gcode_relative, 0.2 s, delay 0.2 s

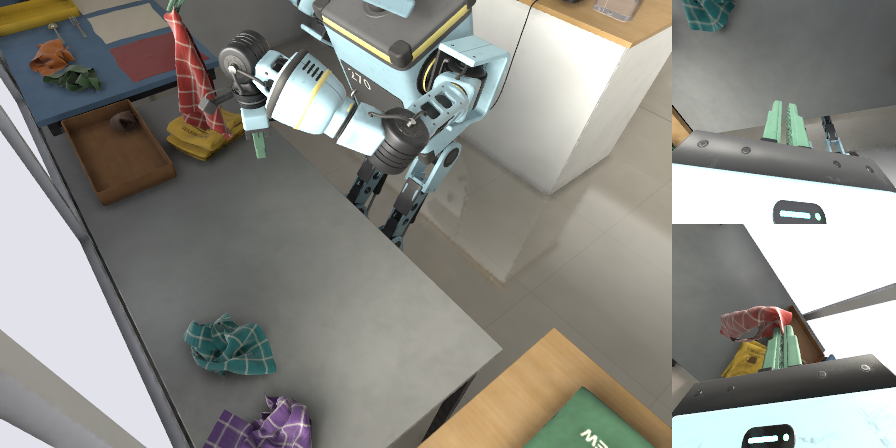R 512 -270 491, 65 15 -74, 73 -39 56, 2. L 541 142 350, 0 0 -100, -42 -91 0, 8. Base. Camera 851 812 954, -39 -52 -76, -80 60 0

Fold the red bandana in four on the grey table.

T1 G91 G1 X0.0 Y0.0 Z0.0 A0.0 B0.0 C0.0 S3.1
T2 G91 G1 X0.0 Y0.0 Z0.0 A0.0 B0.0 C0.0 S9.1
M100 (base) 0.5 3.5 -0.1
